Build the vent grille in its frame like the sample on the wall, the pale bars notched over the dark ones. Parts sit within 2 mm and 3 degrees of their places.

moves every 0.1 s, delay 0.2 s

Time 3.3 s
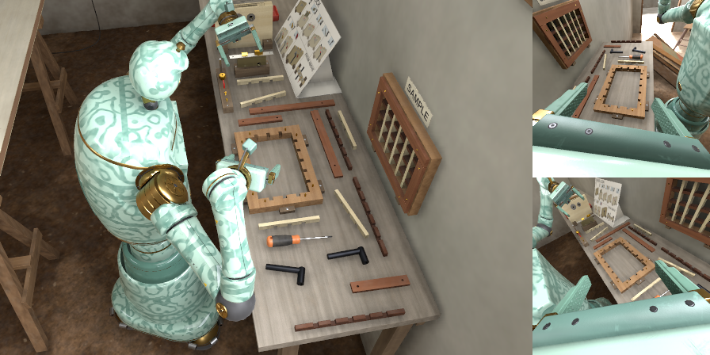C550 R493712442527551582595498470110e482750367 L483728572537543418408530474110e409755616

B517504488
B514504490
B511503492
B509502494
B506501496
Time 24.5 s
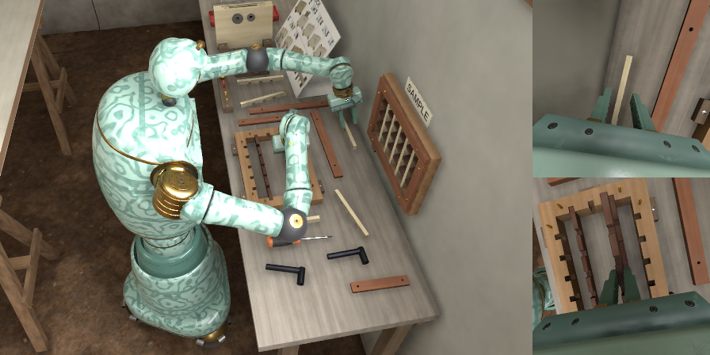C550 R518779512496593537598497517011e516754423 L574784551526595483404523482033e490734581

R489514506 L500506499501500499500
R496511501
R498507500
hold
R500500500
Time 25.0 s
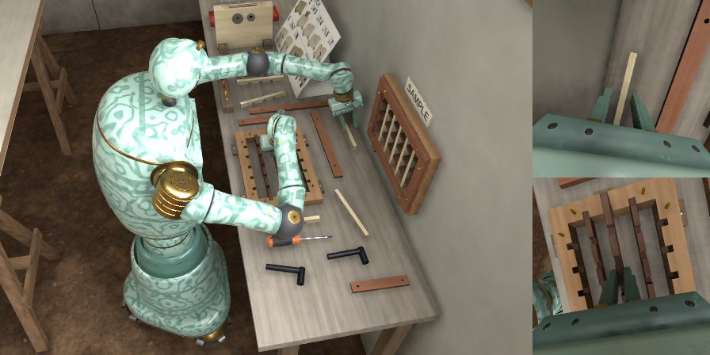C550 R508786519494593537598500517011e514759430 L576789551527595484405524482033e490736579

hold
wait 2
R500500500498499499500 L499501499
R500502500497499499500 L499503499
R500504500497500499500 L499505499
R500505499 L499504499
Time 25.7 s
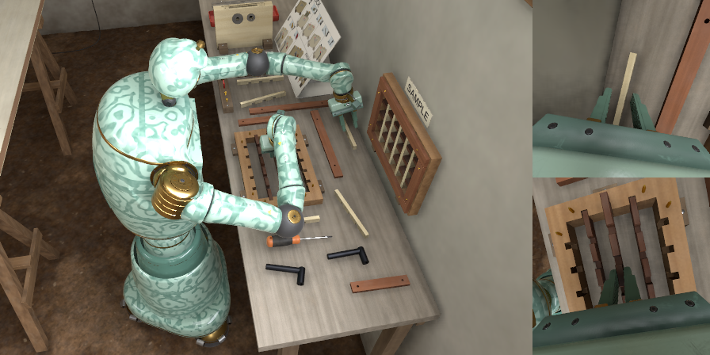C550 R508787519494593536598500518011e514759430 L576790551527595484405524482033e490736579

R499504500 L499504499
R499503501 L499504499
R499503501 L499505500
R500503500501500500500 L500505500
R500503499 L500505500
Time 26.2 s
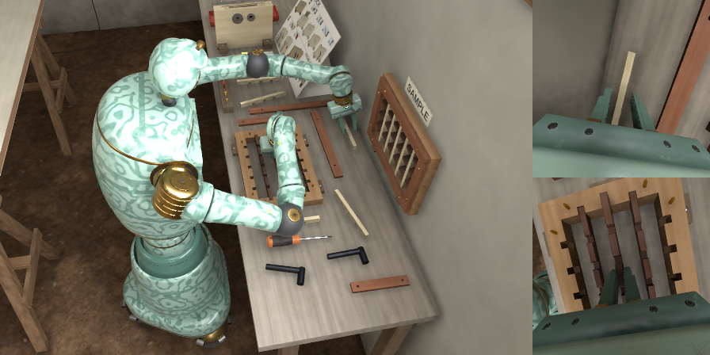C550 R508789519495594533598499518011e514759431 L576792551527595484405524482033e490738579

R499504499501500500500 L499504499
R499505500 L499504500
R500505500 L500505500
R500505500 L500505500
R499505500 L499504500500501500486
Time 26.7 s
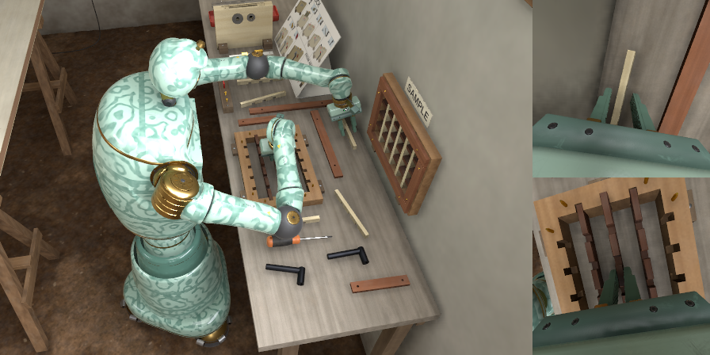C550 R508792519494594535598499518011e513761430 L576795551527595484405524482033e490739579

R499505500 L499503500
R499505500 L500502500500500500500
hold
R500501499500500500500
L499500500500500500481
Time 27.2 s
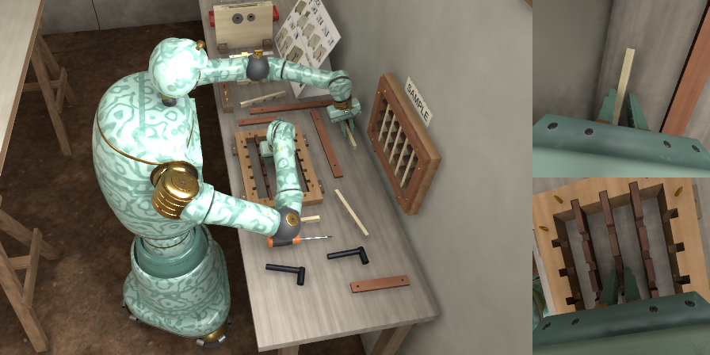C550 R508794519494593535598499518011e512762429 L576797551527595484404524483019e490740578

hold
R499501500
hold
hold
hold
Re505490498
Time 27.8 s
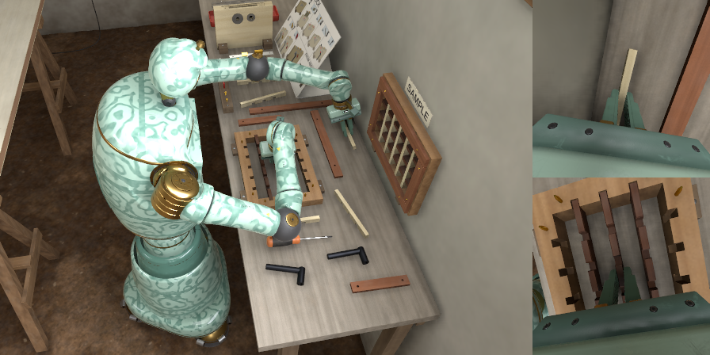C550 R508794519495593535598499518011e512762429 L576797551527595484405524483011e490740578

Re510478496
R499501500e511472496
Re511470497
Re508476499
hold
hold
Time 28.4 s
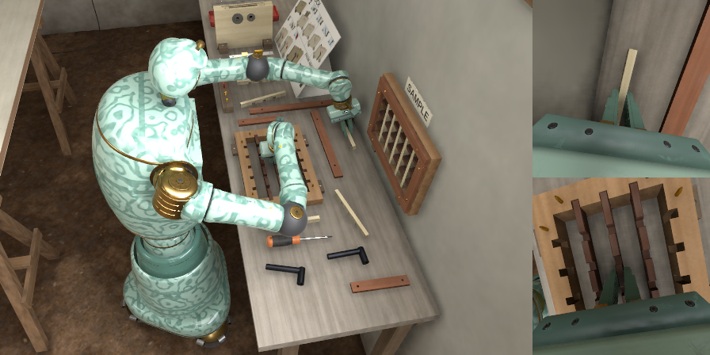C550 R508794519495593536598499518011e516752427 L576797551527595484404524483011e490740578

R499500500499499500516 L500486500
L499470500500499500500
R499499500 L497457498499496500500
R499495499 L494455495499493501500
R499483499 L490468493498488503500
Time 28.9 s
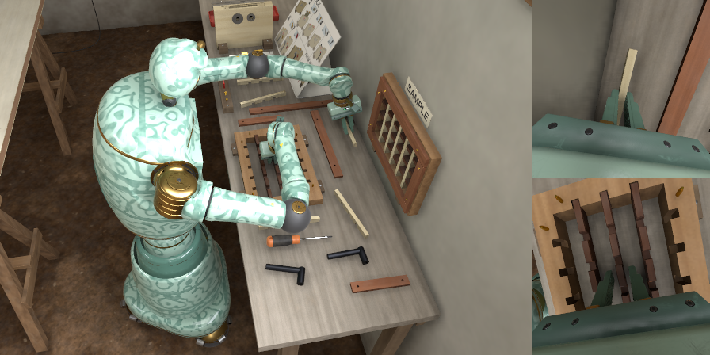C550 R508795519494593535598499519027e517749427 L576792551527595484405524482011e490737579

R500470499500501500500 L486485491497484504500e497497507
R502459496499504501500 L484496490497481504500
R503457490498507501500 L485498490497481503500
R504470482497512502500 L485498490498481503500
R506487476496516502500 L483498490498481503500
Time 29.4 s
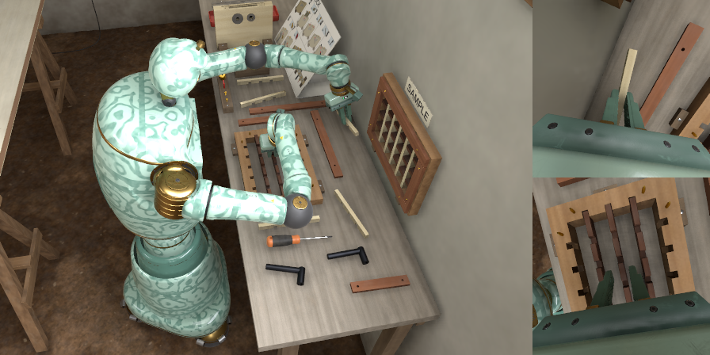C550 R508783518495594535599499516027e519742427 L570779547526596487411519459011e489732584

R507498473495519502500 L481499489498480503500
R507500472495519502500 L479499489497480503500
R507500472496519501500 L477499489497481503500
R506500473496519501500 L475498489497481503500
R506500473496520501500 L472498488498480503500
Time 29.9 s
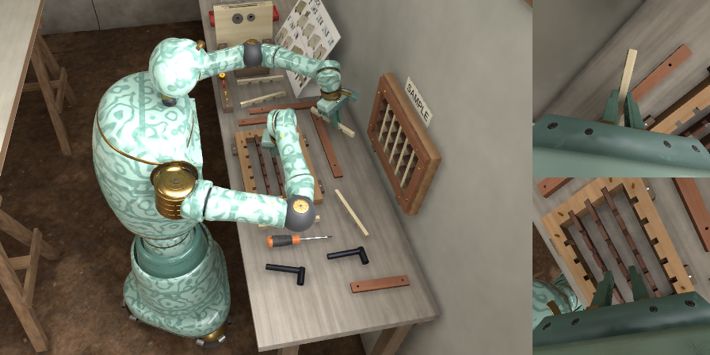C550 R511775506501596529599503487027e519736419 L561778542525596492430512429011e486733587

R506500473497520501500 L470498488498480503500
R507500472498520500500 L468499487498480502500
R507500472497520500500 L465499487498480502500
R506500473497519500500 L463498486498481502500
R506499473498519500500 L461498486498481502500e497506503
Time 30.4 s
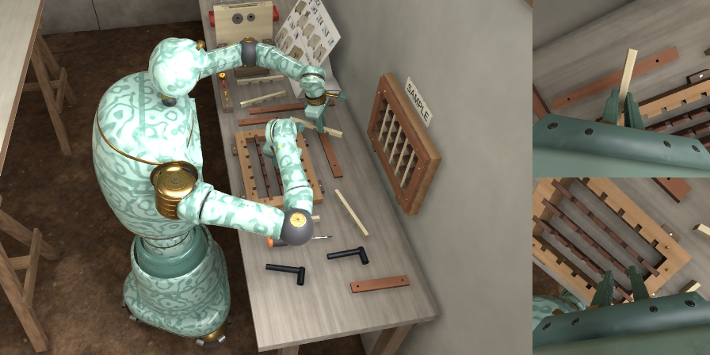C550 R515776492510597523588503452027e517735408 L546777536524597496459506409011e484734592

R507499473499520499500 L460498486498480502500
R507500473499520499503 L459499485498480502500
R506500473499519499500 L460499485498481501500e501497499
R506500472499519499500 L462502485499482501500e503494497
R506499472499520498500 L469512488499485501500e502502497
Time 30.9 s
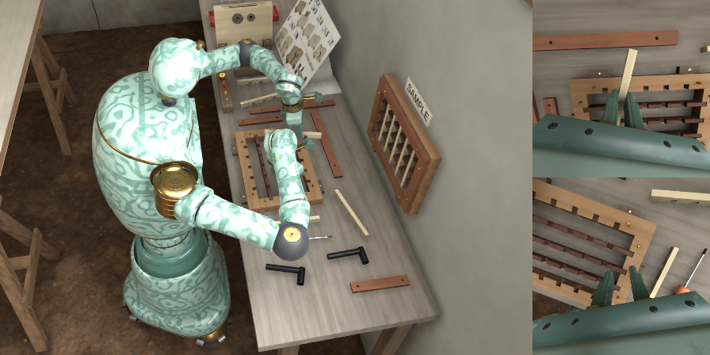C550 R519775478517597516565501424031e513734397 L526777529522598501494502400011e482736594

R507500473500520498500 L478522492499490501500e501509497
R507501473500519497500 L488524496500495501500e500511498
R507504473500519497500 L496519499500498500500e499506500
R505515477501516497500 L499513500e499501501
R503528483501512498500 L499507500e499498501
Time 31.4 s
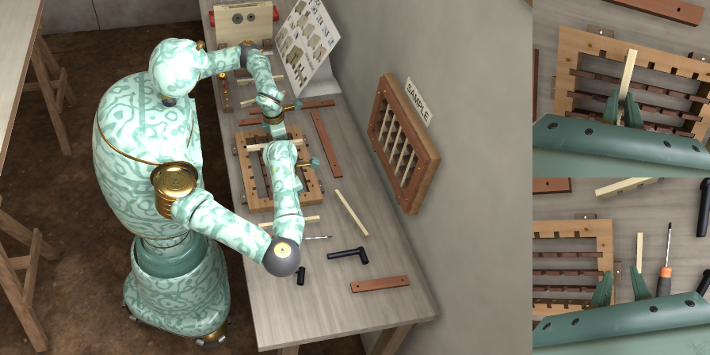C550 R523776463525596509535500406030e508734386 L512784524520598504517500401011e483738593

R501529491500507499500 Le500498500
R500521497
R499512500500500500500
R499506500
hold
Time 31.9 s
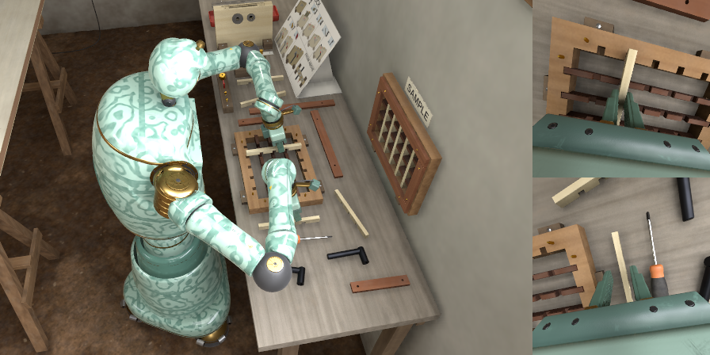C550 R525787455529596504516500401030e503740381 L511788524521598504517500401011e482738593

hold
L500500500
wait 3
R500501500 L499500500499500501500
R500503500 L497501500498500502500
R500505500 L497503500497501502500
